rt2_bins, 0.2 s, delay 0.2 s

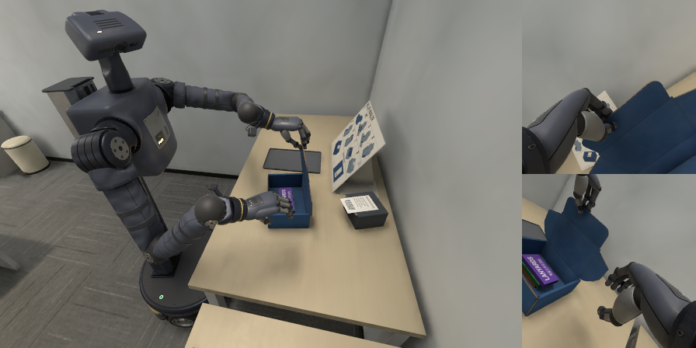R 523 -266 195, 43 19 -88, 80 37 47, 42, tips 14 18 124, 21 75 125, 4 75 125, -13 75 122, -27 77 109. L 623 -23 282, 49 -1 -87, -86 14 -49, 0, tips 15 -39 124, 20 -53 126, 4 -52 124, -13 -50 122, -28 -51 110. Base. Camera 513 -735 721, -5 79 -62, 100 2 -6

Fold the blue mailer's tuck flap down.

0 128 128 128 128 128 128 145 128 128 128 128 128 128 128 128 128 128 128 128 128 128 128 118 128 118 128 82 127 255 128 128 128 128 128 128 128 128 128 128 128 128 128 128 128 128 128 128
